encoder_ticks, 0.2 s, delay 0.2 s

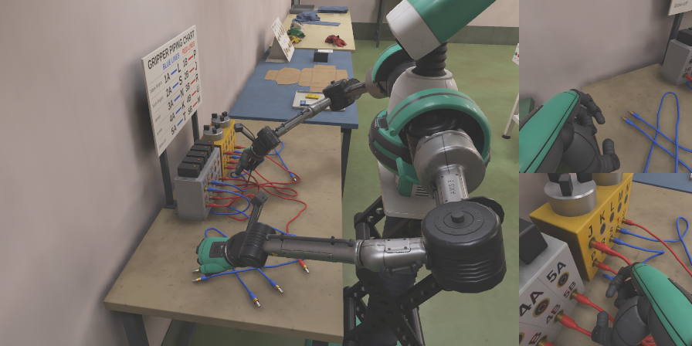R joints 51 44 -75 98 21 -82 153, 534 -212 76, 49 26 -83, 17 -96 -21, 12, tips 18 28 106, 18 66 108, 6 43 74, -10 40 67, -21 39 60. L joints 70 92 -91 111 107 -26 11, 434 322 180, -1 -50 -87, -100 3 -1, 13, tips 18 -27 106, 17 -67 108, 6 -43 74, -10 -40 66, -22 -39 59. Torso joints 390. Base. Camera 232 952 818, 16 -84 -53, -98 -18 0
2624,2551,1192,3167,2292,1114,3789,12,18,28,106,18,66,108,6,43,74,-10,40,67,-21,39,60,2849,3092,1014,3309,3264,1747,2175,13,18,-27,106,17,-67,108,6,-43,74,-10,-40,66,-22,-39,59,390,0,0,2048

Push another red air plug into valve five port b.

2610,2797,1155,3380,2293,1320,3607,12,18,28,106,18,67,108,6,44,73,-10,40,66,-21,39,60,2848,3092,1014,3309,3264,1747,2175,13,18,-27,106,17,-67,108,6,-43,74,-10,-40,66,-22,-39,59,391,0,0,2048
